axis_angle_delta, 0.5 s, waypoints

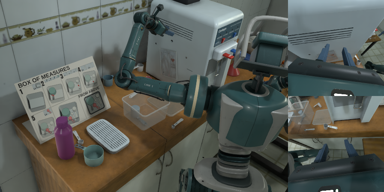R 348 -99 208, 25 72 -65, 94 -34 -1, 53. L 454 390 406, 65 -60 -47, -74 -64 -21, 42. Base. Camera -886 275 956, 80 13 -59, 21 -98 6

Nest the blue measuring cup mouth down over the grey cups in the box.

right position: 0.0 0.0 0.0
left position: 1.5 13.3 -12.3; rotation: 0.68 0.59 0.43 21.7
base: 0.0 0.0 0.0
